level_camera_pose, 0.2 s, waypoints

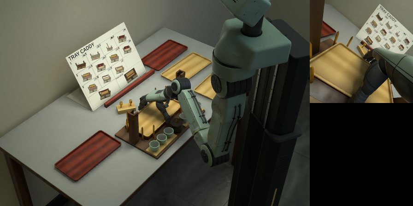R -8 1481 1640, -4 100 1, -81 -4 59, 115, tips 20 -25 141, 28 133 145, 5 132 146, -16 132 143. Base. Camera 1524, 0 65 76, 100 0 0
R498870660496600501419496559115t500500500i500500500m500500500r500500500 B500500500

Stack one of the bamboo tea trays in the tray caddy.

R498871660496600502419495559115t496512503i500483505m501492501r500488503
